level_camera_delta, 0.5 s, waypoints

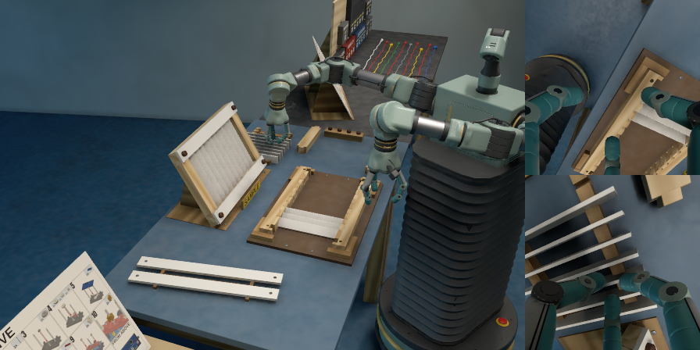R 44 991 2004, -5 99 16, 27 17 -95, 18, tips 0 -18 146, 14 9 146, -14 8 146. L 325 855 1377, 0 100 0, -79 0 -61, 68, tips 0 42 147, 37 -21 146, -36 -21 146. Base. Camera 1886, 0 50 87, 100 0 0

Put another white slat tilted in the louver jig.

R467508612481574501499t500500500i499500500m500500500 L500500500t500499500i500500500m500500500 B500500500
